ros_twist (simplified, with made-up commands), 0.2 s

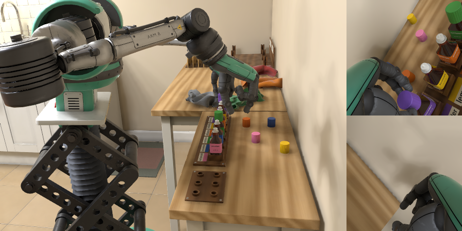R 404 -330 253, 0 1 -100, 100 0 0, 11, tips 15 29 124, 15 65 126, 6 44 74, -10 40 66, -21 39 60. L 489 203 112, -1 1 -100, -64 77 1, 23, tips 15 -25 125, 24 -63 125, 6 -63 126, -10 -40 64, -21 -39 57. Camera 199 -1050 524, 7 93 -35, 99 -10 -7

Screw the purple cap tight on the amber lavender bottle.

right_twist: {linear: {x: 0.000, y: 0.000, z: 0.000}, angular: {x: 0.00, y: 0.00, z: 0.00}}
right_gripper: {position: 0.010}
right_thumb: {thumb_x: 0.000, thumb_y: 0.000, thumb_z: 0.000}
right_index: {index_x: 0.000, index_y: 0.000, index_z: 0.000}
right_middle: {middle_x: 0.000, middle_y: 0.000, middle_z: 0.000}
right_ring: {ring_x: 0.000, ring_y: 0.000, ring_z: 0.000}
right_little: {little_x: 0.000, little_y: 0.000, little_z: 0.000}
left_twist: {linear: {x: 0.000, y: -0.003, z: 0.000}, angular: {x: -0.02, y: -0.01, z: -1.45}}
left_gripper: {position: 0.019}
left_thumb: {thumb_x: 0.000, thumb_y: 0.000, thumb_z: 0.000}
left_index: {index_x: 0.000, index_y: 0.000, index_z: 0.000}
left_middle: {middle_x: 0.000, middle_y: 0.000, middle_z: 0.000}
left_ring: {ring_x: 0.000, ring_y: 0.000, ring_z: 0.000}
left_little: {little_x: 0.000, little_y: 0.000, little_z: 0.000}
